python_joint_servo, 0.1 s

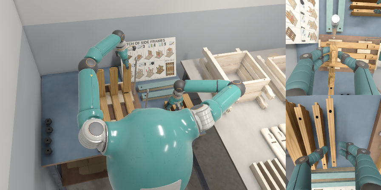R joints 54 76 -67 127 71 -75 -26, 330 -274 105, 2 1 -100, -1 100 1, 27, tips 0 -23 145, 12 21 147, -12 21 147. L joints 110 25 -94 48 123 -75 42, 581 -23 306, 2 -23 -97, -100 -1 -2, 13, tips 0 16 144, 12 -14 146, -12 -14 146. Torso joints 484. Base. Camera -523 226 1360, 62 -21 -76, -25 -97 7
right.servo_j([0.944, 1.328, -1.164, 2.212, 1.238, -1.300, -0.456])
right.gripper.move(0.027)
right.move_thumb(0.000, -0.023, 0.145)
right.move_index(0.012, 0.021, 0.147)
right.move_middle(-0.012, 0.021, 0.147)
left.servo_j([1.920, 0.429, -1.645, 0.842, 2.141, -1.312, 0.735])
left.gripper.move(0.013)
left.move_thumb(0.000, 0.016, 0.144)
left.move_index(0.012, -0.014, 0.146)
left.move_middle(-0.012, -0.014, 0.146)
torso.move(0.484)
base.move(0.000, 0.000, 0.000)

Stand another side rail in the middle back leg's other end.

right.servo_j([0.949, 1.318, -1.181, 2.201, 1.232, -1.296, -0.453])
right.gripper.move(0.026)
right.move_thumb(0.000, -0.022, 0.145)
left.servo_j([1.918, 0.425, -1.648, 0.840, 2.138, -1.311, 0.735])
left.gripper.move(0.000)
left.move_thumb(0.000, -0.005, 0.134)
left.move_index(0.012, 0.001, 0.139)
left.move_middle(-0.012, 0.004, 0.139)
